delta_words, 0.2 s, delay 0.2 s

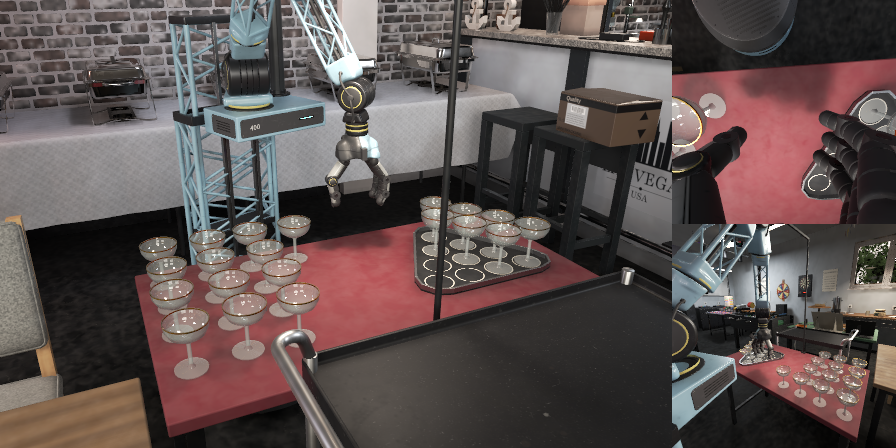R 54 526 1447, 1 100 1, 96 -2 29, 102, tips 0 -63 176, 30 54 178, 0 62 178, -30 54 178. Base. Camera 689, 0 39 92, 100 1 0

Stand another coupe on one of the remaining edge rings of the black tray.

R left 102 up 3 near 31 cw 11 tipleft 1 open 1t500500500i500500500m500501500r500500500 B500500500
